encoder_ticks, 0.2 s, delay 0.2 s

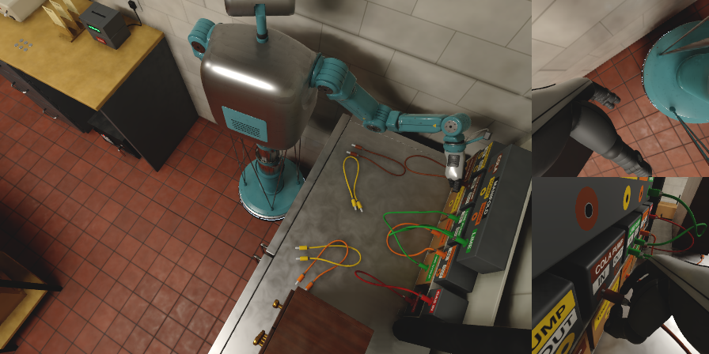R joints 16 37 90 95 -52 -91 81, -69 -784 1214, -4 -56 -83, -100 7 -1, 10, tips 17 29 106, 18 65 108, 7 44 67. L joints 6 6 -33 24 18 -38 25, 93 230 657, -75 -4 -66, -65 -16 75, 96, tips 15 12 123, 21 -106 124, 4 -106 125. Torso joints 526. Base. Camera -701 -373 2282, 33 20 -92, 41 -91 -5
2234,2466,3070,3128,1461,1012,2970,10,17,29,106,18,65,108,7,44,67,2114,2114,1674,2317,2248,1612,2331,96,15,12,123,21,-106,124,4,-106,125,526,0,0,2048

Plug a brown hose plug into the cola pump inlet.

2233,2442,3075,3165,1466,1009,2954,3,17,34,107,18,60,108,7,43,74,2114,2114,1674,2319,2247,1611,2332,96,15,12,123,21,-106,124,4,-106,125,526,0,0,2048
